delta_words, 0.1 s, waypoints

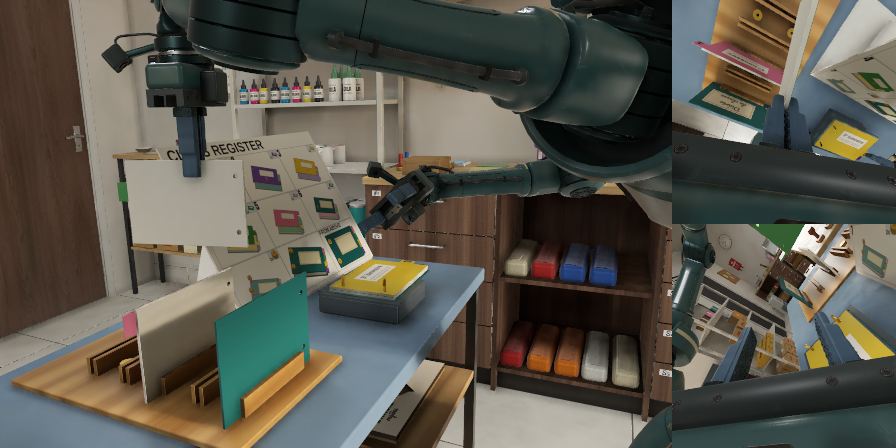R 67 179 888, -48 6 -87, -62 68 39, 64. L -178 72 679, -1 100 -1, 24 1 97, 3. Base. Camera 322, -1 22 98, 100 3 0

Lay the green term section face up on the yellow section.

R left 23 up 15 near 35 tipaway 8 ccw 1 tipleft 17 L right 49 up 1 near 1 cw 40 tipright 1 close 3 B499500500
